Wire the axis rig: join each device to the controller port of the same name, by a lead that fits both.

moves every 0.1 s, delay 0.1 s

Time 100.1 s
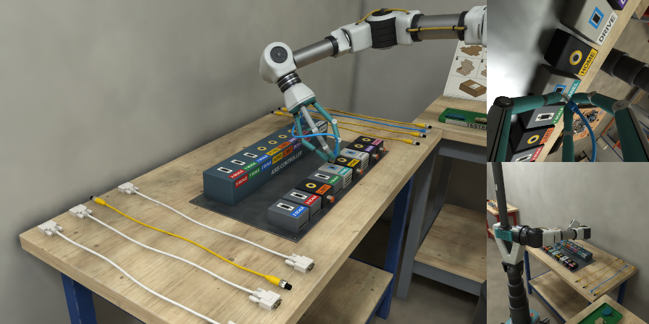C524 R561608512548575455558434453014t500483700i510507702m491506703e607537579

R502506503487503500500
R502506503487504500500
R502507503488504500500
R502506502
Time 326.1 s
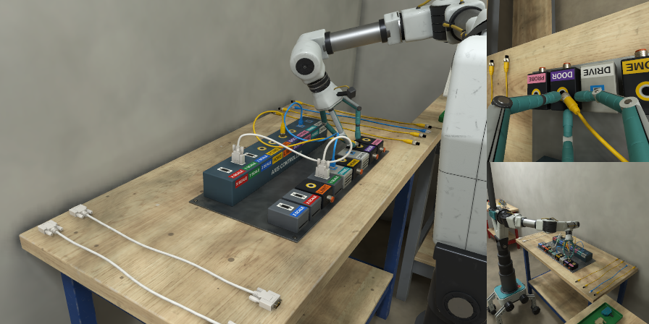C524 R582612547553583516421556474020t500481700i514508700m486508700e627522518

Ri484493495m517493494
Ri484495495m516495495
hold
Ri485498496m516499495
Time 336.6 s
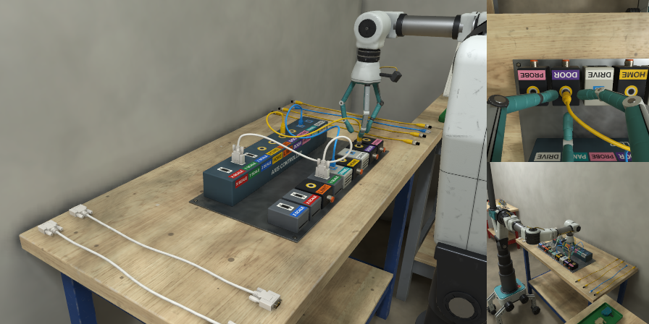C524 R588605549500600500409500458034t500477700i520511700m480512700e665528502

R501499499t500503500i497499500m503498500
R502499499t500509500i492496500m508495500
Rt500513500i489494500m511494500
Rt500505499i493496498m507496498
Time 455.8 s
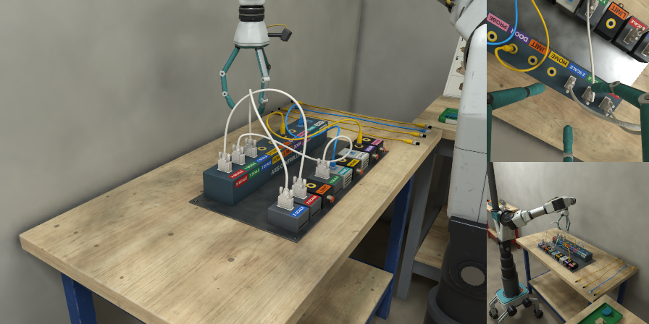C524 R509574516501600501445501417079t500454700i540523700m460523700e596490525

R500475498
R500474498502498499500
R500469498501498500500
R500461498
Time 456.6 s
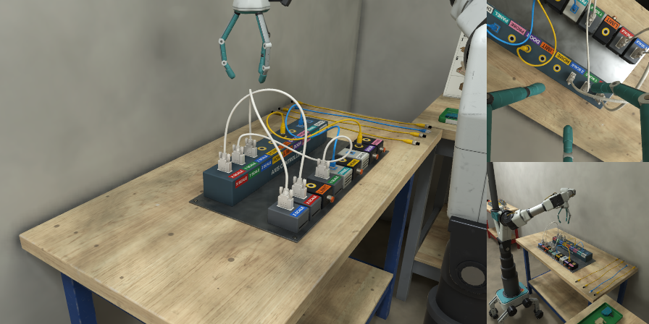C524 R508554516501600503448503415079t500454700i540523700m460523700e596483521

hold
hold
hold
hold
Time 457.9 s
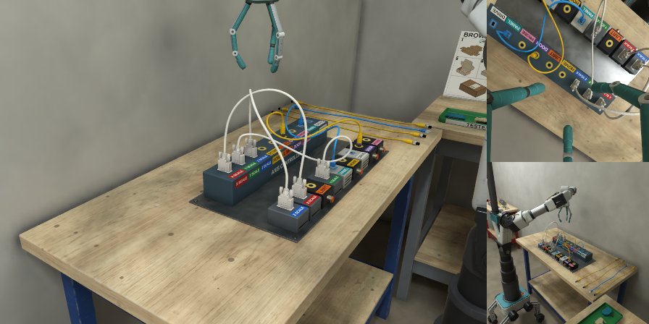C524 R516551520502600503453504412079t500454700i540523700m460523700e604482530

B477443530
B475438532
B474435533
B474433534
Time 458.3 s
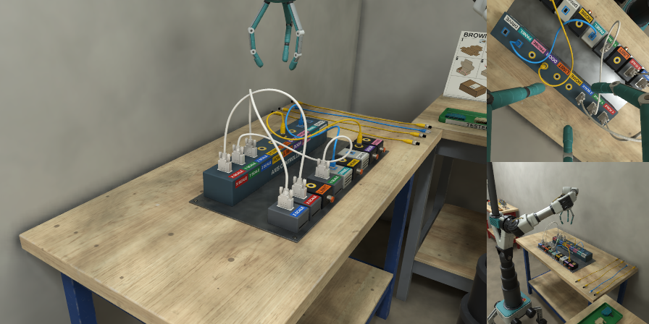C524 R528551527501600503461504408079t500454700i540523700m460523700e613482544

B474432535
B473431535
B473432534
R501498497 B474434534
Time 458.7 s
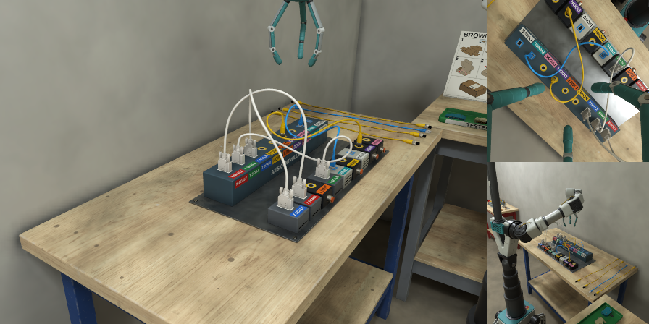C524 R540551538501600503471503404079t500454700i540523700m460523700e623482562

B476437533
B477440531
B478444528
B480449526
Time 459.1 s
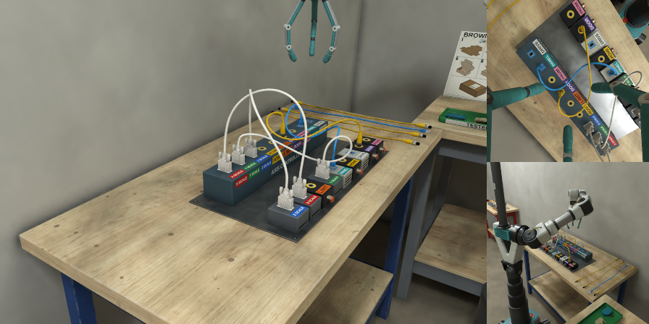C524 R550551548501600503480503402079t500454700i540523700m460523700e630481579

B482455523
B484462520
B487469516
B491477512
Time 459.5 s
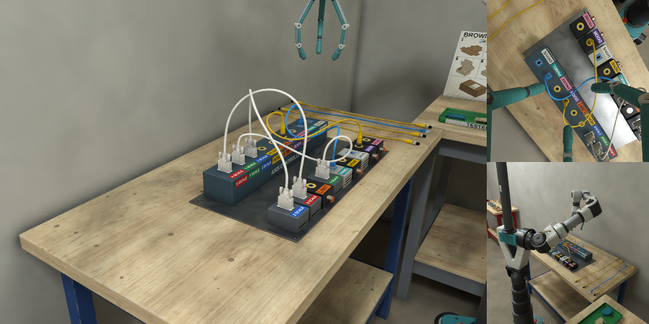C524 R556551555500600503486503401079t500454700i540523700m460523700e634481592

B494485508
B497493504
hold
hold
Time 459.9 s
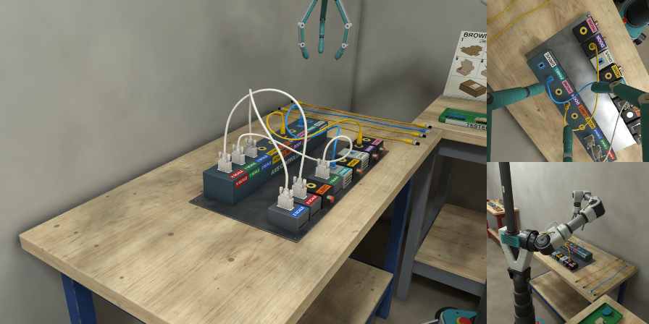C524 R558551557500600503488503401079t500454700i540523700m460523700e635481597

hold
hold
hold
R505499503501496500500t500504500i497498500m504498500
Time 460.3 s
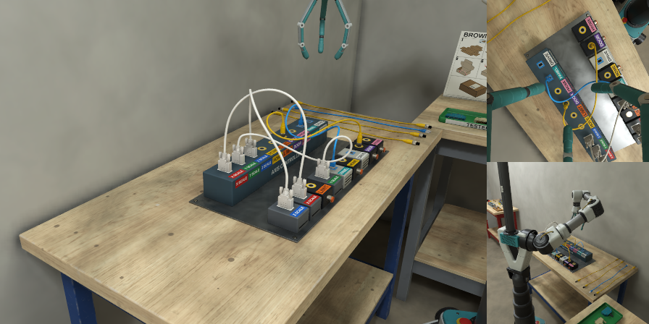C524 R558551556500600504488504401079t500454700i540523700m460523700e635481597

R510499504502491500500t500510500i492495500m508495500
R518499507504482500500t500512500i490494500m511494500
R525498510506474500500t500512500i489494500m511494500
R531498514507468501500t500513500i489494500m511493500
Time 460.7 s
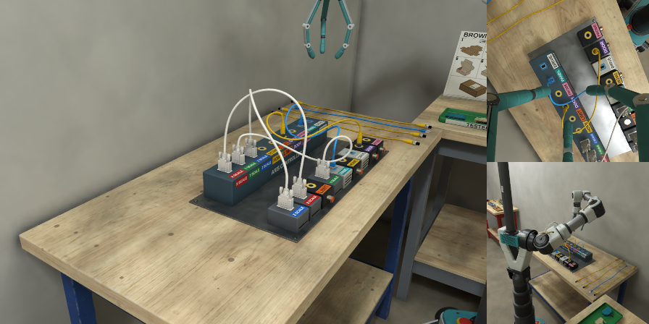C524 R561551559500600506500506400058t500466700i531518700m469518700e637481599

R534498515508464501500t500513500i489493500m512493500
R536499516508463502500t500502499i498498499m503498499
R537499516508463503500t500512496i485491495m516491495
R537499516508463504500t500503500i497499500m503498500e542510529
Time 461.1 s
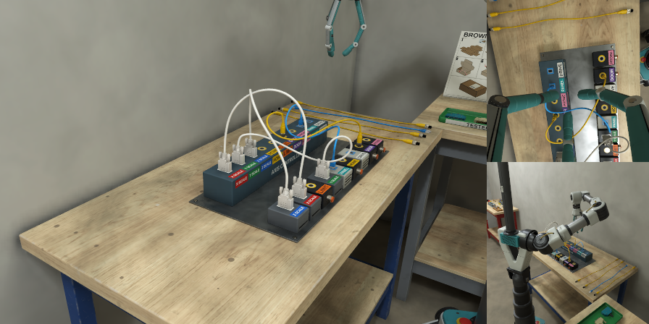C524 R570551564494599513536514408034t500477699i521512699m480511699e645482606

R538498516507463504500i498499501e546513530
R538499517507462505500t500505499i493496498m507496498e550518530
R539499517506462505500t500499500i501500500m499501500
R539499518505462506500
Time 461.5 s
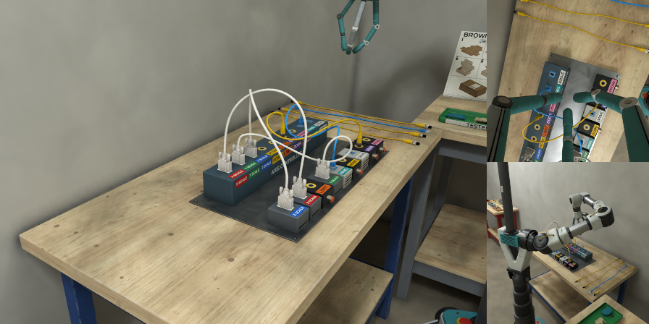C524 R581550570483597516568523431013t500486698i511506697m489506698e659485614

R539499518505463506500
R539499518504463507500
R539500518504463508500i500500501
R539500519503463508500
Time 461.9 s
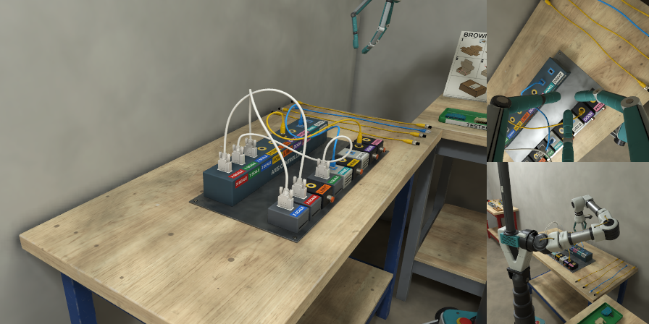C524 R592550576470595511588532464025t500481699i517509699m484509699e677496624

R539500520502463508500
R538500520501462508500
R537502519500462508500
R532509518499462508500
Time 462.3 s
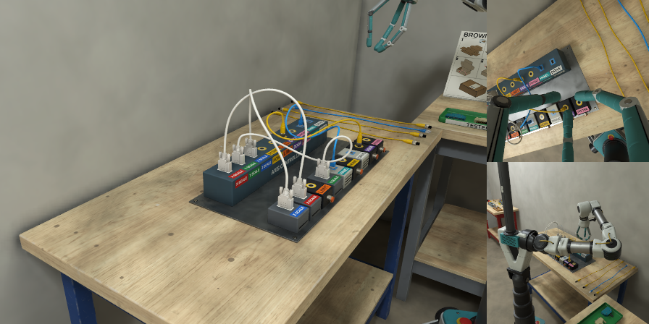C524 R603550582460591498591540502025t500481699i516509700m484509699e697515629

R527517515499462508500e549563489
R520526513498462508500e543559486
R516532510497462508500e536552485
R512537508496462507500e530542486
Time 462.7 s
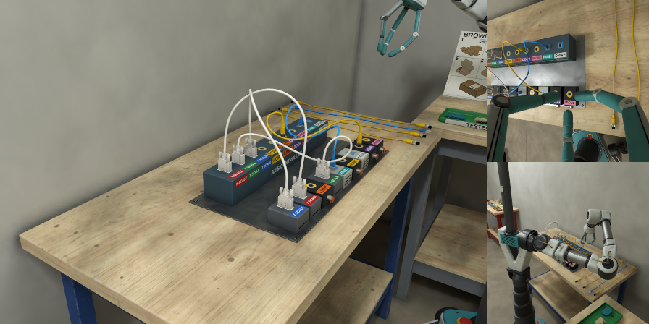C524 R611556586456588479580548536025t500481699i516509700m484509699e714534627

R511539508495463507500e523534487
R510539508495463507500e515523490
R510539509494463506500e509513494
R509539509494462506500e504499499
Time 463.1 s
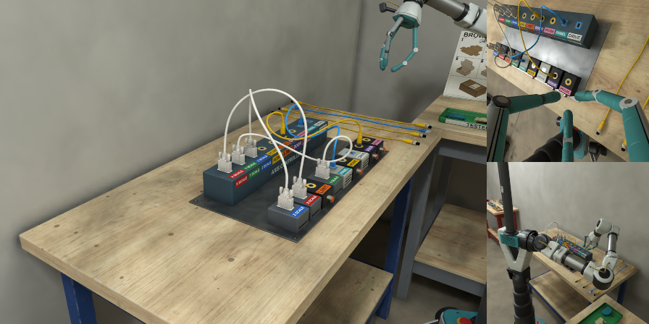C524 R615568587463583458556556561025t500481699i516509700m484509699e721545623

R509539509493462505500e497484504
R508539509493462504500e488472509
R507539508492462503500e479464512
R507539508492463503500e465460515
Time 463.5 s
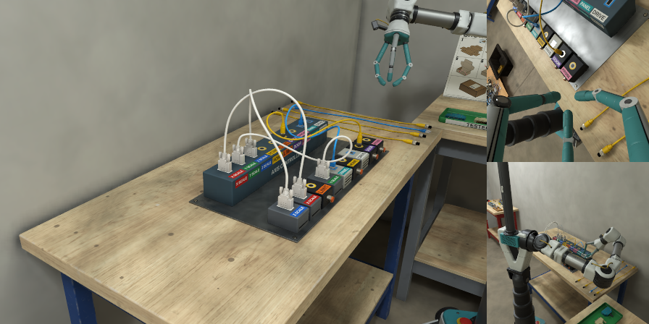C524 R619580589481578440525563573025t500481699i516509700m484509699e721542624

R506539507492463502500e456460515
R505539506492463501500
R504539505492462500500
R504539503492462499500
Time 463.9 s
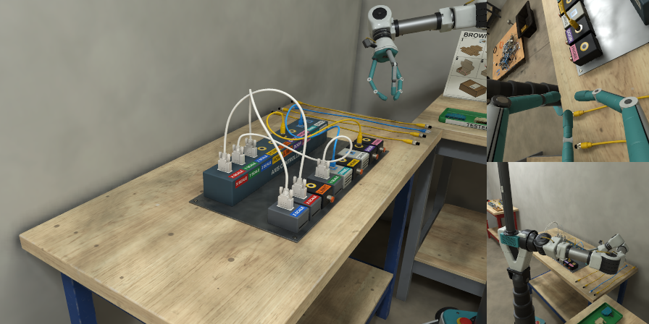C524 R622590591502572431499569572025t500481699i516509700m484509699e709530628

R504539500492462499500
R504539496493462498500e424502496
R503539493493463497500e425511492
R502539490494463496500e428521488
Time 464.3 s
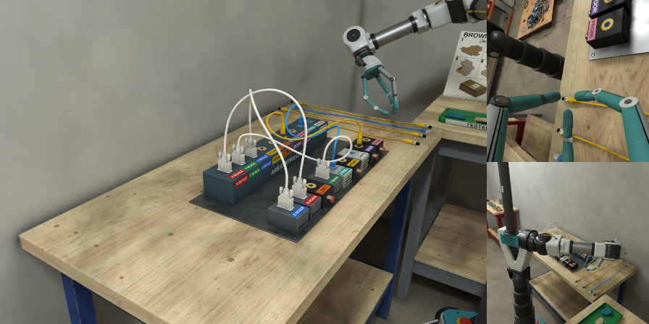C524 R625604592536565433470576557025t500481699i516509700m484509699e686524629

R502538490494465495500
R502531490495471496500
R502523492497478497500
R503513495
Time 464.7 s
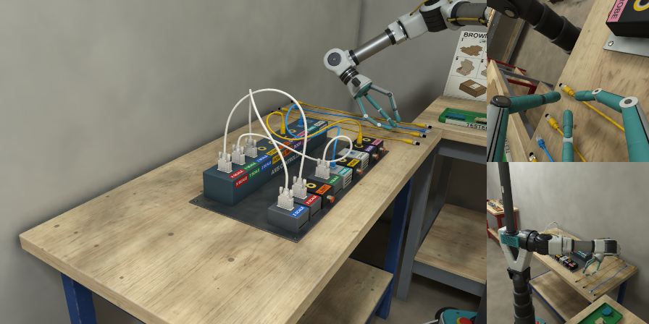C524 R627615590561558446456581538025t500481699i516509700m484509699e665530625

R503506497500493499500
R502501499
R501499499500499500500
hold
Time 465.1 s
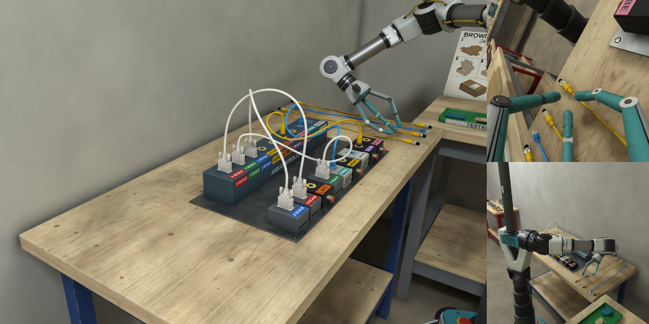C524 R628618590566557451454582534025t500481699i516509700m484509699e659532623

hold
R504499495
R509500491
R515501486
R520502483
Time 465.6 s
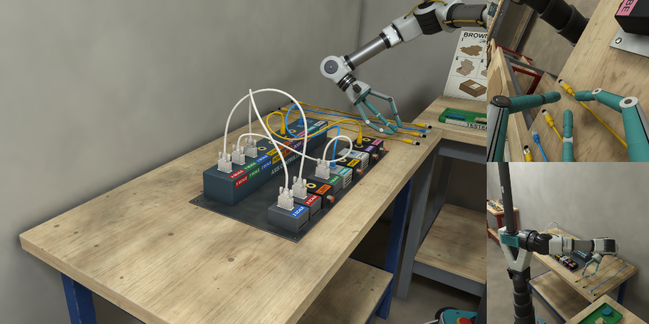C524 R629618589566557451454582534025t500481699i516509700m484509699e660532624

R521504481
R521506482
R518509484
R515512487
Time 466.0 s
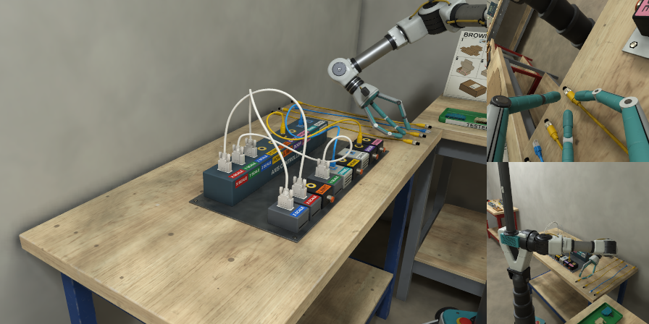C524 R635619584566557452454582534025t500481699i516509700m484509699e664532625

R511512491
R507511494
R503508497
R502506498
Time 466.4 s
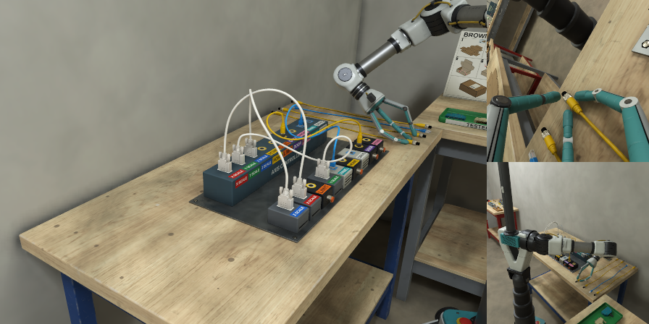C524 R638623581566557451454582534025t500481699i516509700m484509699e666534626

R501503499
Ri500502500
Ri501503500
Ri501504500m499504501
Ri501505501
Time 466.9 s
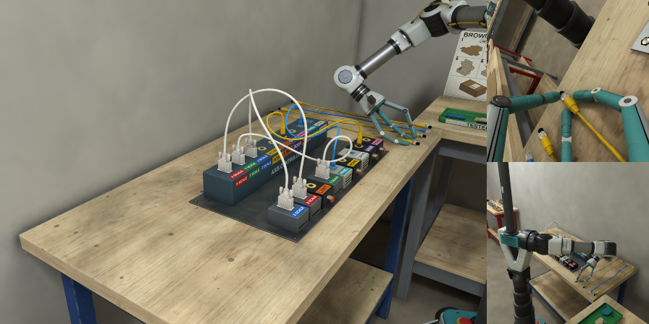C524 R638625581566557451454582534023t500481699i516507699m484507699e666534626

Rm499505501
Ri486494499m514494499
Ri486496500m514496500
Ri490498500m510497500
Ri490502499m509502499
hold
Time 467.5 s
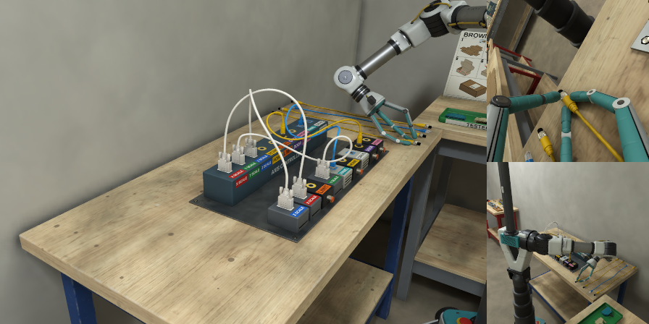C524 R639625581566557451454582534016t500481699i512503701m489503701e666534625

hold
Ri491501498m510501498
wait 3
R501494498501500501500
R501487498502500502500
R501478498502500503500
R502471498503500504500e516486505
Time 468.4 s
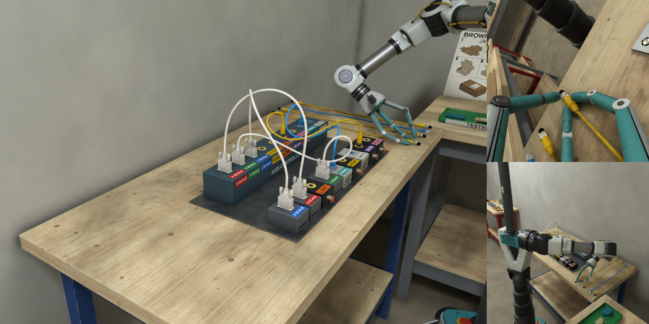C524 R639624581566557451454582534017t500481699i512505701m489505702e666534626

R502470498503500504500
R502474498
R502483498502500502500
R501490499
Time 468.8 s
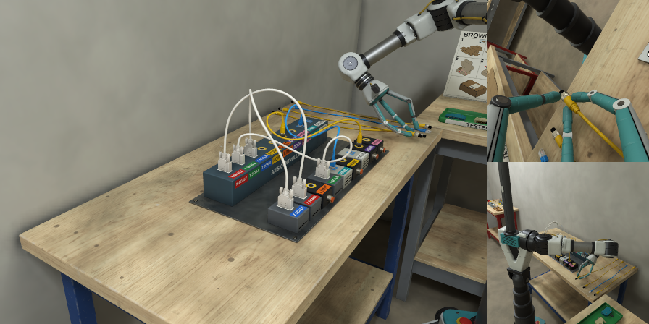C524 R639616581563562453450579537017t500481699i512506702m489506702e672529627

hold
hold
hold
hold
